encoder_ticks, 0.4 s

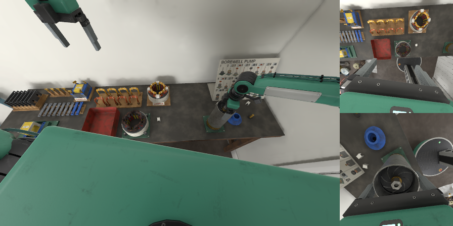R joints 93 49 -114 114 83 -70 -18, 511 -234 195, 0 0 -100, -99 12 0, 103. L joints -15 122 30 113 123 -88 35, 460 385 527, 0 0 -100, 0 -100 0, 110. Torso joints 750. Base. Camera 121 12 744, 49 9 -86, 18 -98 0
3110,2604,750,3341,2993,1256,1846,103,1876,3432,2391,3336,3443,1044,2450,110,750,0,0,2048

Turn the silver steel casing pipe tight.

3087,2609,777,3340,2982,1241,2384,94,1875,3431,2390,3338,3442,1046,2451,110,750,0,0,2048
